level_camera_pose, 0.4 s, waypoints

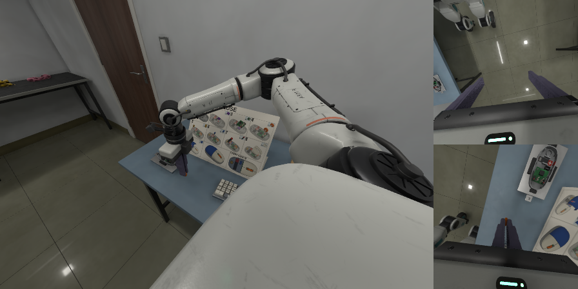R -133 457 378, 0 100 0, 39 0 92, 6. L -550 131 -64, 0 100 0, -61 0 -79, 128. Base. Head -52 40. Camera 552, 0 64 77, 100 0 0
R467614344500600500539500592006 L362533234500600500439500421128 B500500500 E500500

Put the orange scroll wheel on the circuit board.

R450614367499600501549500587005
